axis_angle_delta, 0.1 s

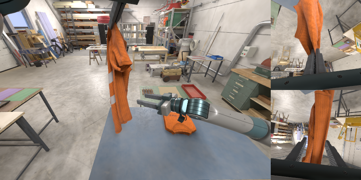R 602 -45 1340, 60 76 -26, -78 62 0, 62. L 702 105 1684, 52 47 -71, -67 74 0, 3. Base. Head 0 31. Camera 146 -2 1679, 85 0 -53, 0 -100 0

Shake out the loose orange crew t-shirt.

right position: 0.3 0.2 -0.6; rotation: 0.05 0.14 -0.99 1.4
left position: 0.4 -0.2 0.1; rotation: 0.10 -0.17 0.98 3.0; gripper: 0.0
base: 0.0 0.0 0.0
head: 0.0 0.1
